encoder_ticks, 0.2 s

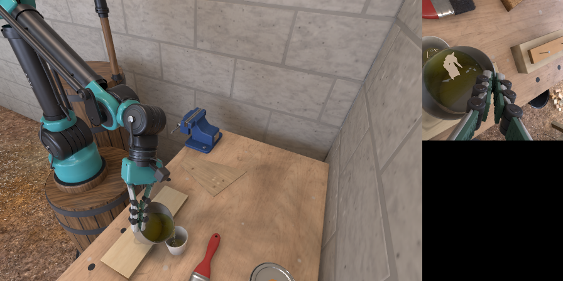R joints -41 -1 123 -29 78 -151, 648 182 153, 47 -22 -85, 19 -92 34, 4. Camera 987 230 659, -74 28 -62, 32 95 5
1578,2032,3445,1714,2933,325,4

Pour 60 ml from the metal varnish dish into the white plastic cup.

1572,2042,3444,1705,2949,324,0
